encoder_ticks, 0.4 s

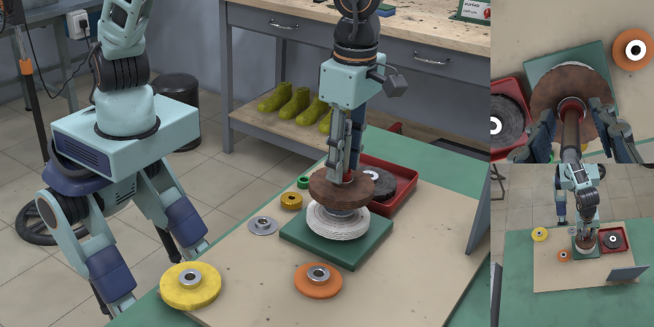R joints 25 33 40 78 -21 77 15, 577 4 161, 0 1 -100, -1 -100 -1, 43. Torso joints 288. Base. Camera 922 -691 630, -53 67 -53, 78 62 0
2337,2424,2501,2932,1812,2918,2219,43,288,0,0,2048

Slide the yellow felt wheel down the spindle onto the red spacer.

2378,2357,2514,2994,1847,2914,2201,50,288,0,0,2048
